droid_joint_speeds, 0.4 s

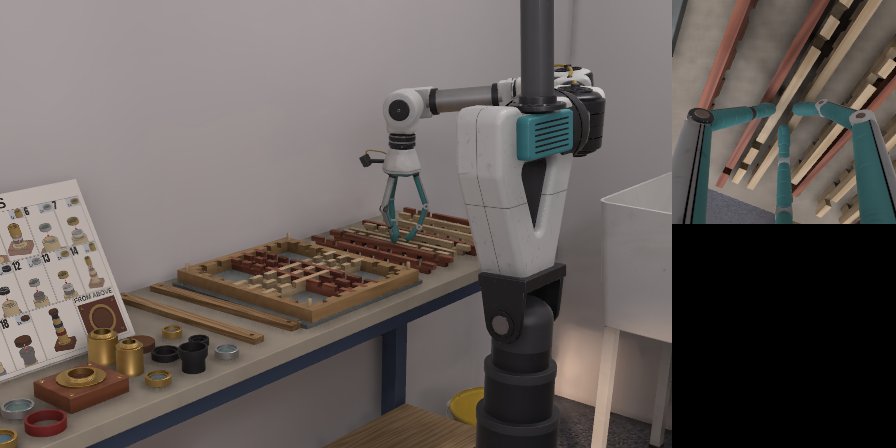R joints 95 65 -98 89 -90 83 -67, 545 -365 37, 0 0 -100, 1 -100 0, 23, tips 0 -18 200, 16 9 200, -15 9 200. Torso joints 309. Base. Camera -865 1458 689, 64 -72 -26, -75 -66 0

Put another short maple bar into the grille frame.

[-0.04, -0.02, 0.00, -0.02, -0.01, -0.04, 0.00, 0.87, 0.000, 0.003, 0.000, 0.000, 0.000, 0.000, 0.000, 0.000, 0.000, -0.001, 0.000, 0.000, 0.000]
